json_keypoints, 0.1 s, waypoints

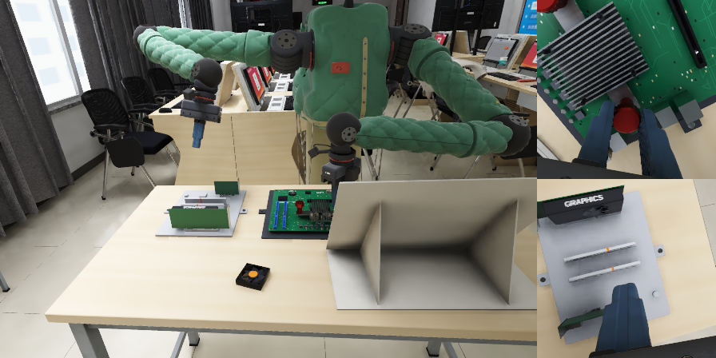R 516 -551 1010, 32 -23 -92, -14 -97 19, 0. L 654 -145 866, 0 0 -100, -65 76 0, 23. Base. Camera 1452 -335 1325, -90 -1 -43, 2 100 -5
{"right": {"points": [476.8, -523.3, 1120.4, 517.0, -541.0, 1008.3, 514.3, -560.4, 1012.2]}, "left": {"points": [654.2, -144.6, 986.1, 639.7, -128.3, 866.1, 667.9, -161.2, 866.1]}, "base": [0.0, 0.0, 0.000]}

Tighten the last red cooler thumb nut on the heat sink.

{"right": {"points": [477.4, -523.9, 1119.7, 517.6, -541.6, 1007.6, 514.9, -561.1, 1011.5]}, "left": {"points": [654.9, -144.8, 985.6, 654.1, -134.6, 865.6, 654.6, -154.6, 865.5]}, "base": [0.1, 0.0, 0.000]}
